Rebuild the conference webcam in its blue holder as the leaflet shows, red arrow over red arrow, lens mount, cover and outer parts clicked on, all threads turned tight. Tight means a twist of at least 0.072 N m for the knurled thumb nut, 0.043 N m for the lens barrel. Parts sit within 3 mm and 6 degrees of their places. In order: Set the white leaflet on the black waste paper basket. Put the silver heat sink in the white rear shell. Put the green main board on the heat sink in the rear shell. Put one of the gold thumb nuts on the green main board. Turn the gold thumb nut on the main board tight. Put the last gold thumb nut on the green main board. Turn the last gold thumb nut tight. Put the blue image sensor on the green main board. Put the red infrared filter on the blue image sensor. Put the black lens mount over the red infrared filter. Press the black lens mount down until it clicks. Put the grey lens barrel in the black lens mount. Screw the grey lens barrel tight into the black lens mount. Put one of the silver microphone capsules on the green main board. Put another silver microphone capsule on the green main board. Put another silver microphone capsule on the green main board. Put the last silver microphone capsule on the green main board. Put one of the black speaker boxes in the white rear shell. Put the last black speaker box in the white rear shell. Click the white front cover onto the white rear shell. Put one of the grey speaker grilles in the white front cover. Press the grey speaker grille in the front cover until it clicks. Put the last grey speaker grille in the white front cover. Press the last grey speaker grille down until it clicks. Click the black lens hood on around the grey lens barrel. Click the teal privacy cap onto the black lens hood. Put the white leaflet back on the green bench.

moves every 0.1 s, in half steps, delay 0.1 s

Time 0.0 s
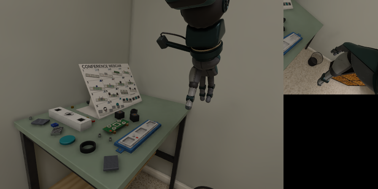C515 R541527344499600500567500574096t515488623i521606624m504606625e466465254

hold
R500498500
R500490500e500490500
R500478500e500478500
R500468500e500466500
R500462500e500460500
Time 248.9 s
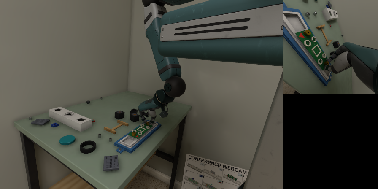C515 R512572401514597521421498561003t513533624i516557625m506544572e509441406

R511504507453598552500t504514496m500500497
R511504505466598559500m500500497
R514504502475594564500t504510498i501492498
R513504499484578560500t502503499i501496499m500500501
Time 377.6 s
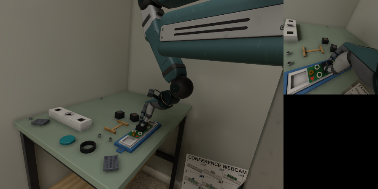C515 R505568389467594493474498597010t515528625i515562625m507544566e504448403

R489496495537404439500i500504500
R490498491542402449500
R493500488553404458500i500502500m500500502
R495502486560410468500t501507500i500496500m500500508
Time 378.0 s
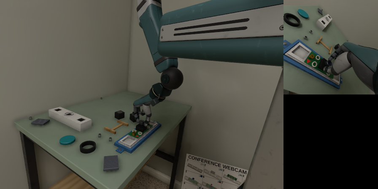C515 R504567388508599514417499556015t515525625i515566625m506544566e499436397

R499504487558428478500i500496500
R501504490542452488500t500506500
R500502500502498501500t500503499i500499500
R497498510460544510500t500505498i500497499m500500498
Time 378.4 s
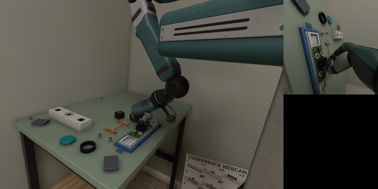C515 R504567388508587548401499517010t515528625i516563625m507544574e494445393

R498496514441574521500m500500497
R501496513438590531500t501508498i500496499m500500497
R505498512444598541500t501507499m500500497
R510498511454600550500m500500497
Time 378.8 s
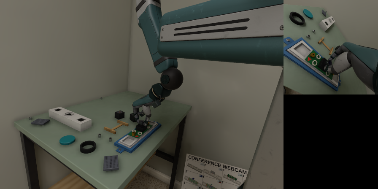C515 R504567388505600508423499564009t514529624i515562625m507544571e499436397

R513502507464596559500m500500497
R514504502472590565500t501505499i500497499
R513504499482572561500t500501500i500499500m500500501
R511504499492548547500t500499500i500501500m500500502
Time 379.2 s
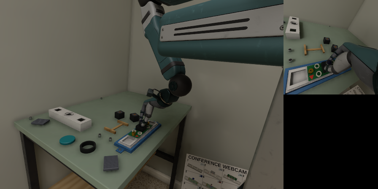C515 R505567388460591493482499598009t514530624i515563625m507544568e503445402

R502502501501502502500t500496500i500503500
R493498504509458459500
R487494503519428437500i500502500
R486494498526412434500
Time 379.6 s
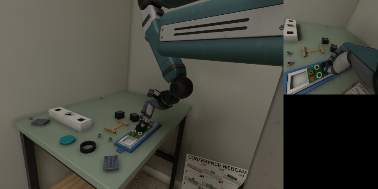C515 R505568389474596493466498594014t514525625i515565625m507544570e503443402

R489496495534406441500
R490498491542404449500t501500500i500501500m500500501
R495502488553404458500m500500502
R495504486560410468500t502507500i500496500m499499504
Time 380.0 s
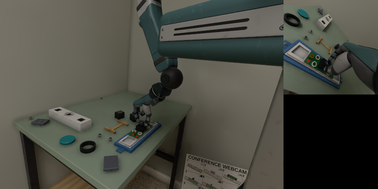C515 R504567388510597521412499548015t514525624i515566625m507544571e498437396

R499504487557428480500t501506500i500496500
R501502490544452489500t501506500i500496500
R500500500502498501500t500503499i500499500
R497498510460544510500t500505498i500497499m500500497
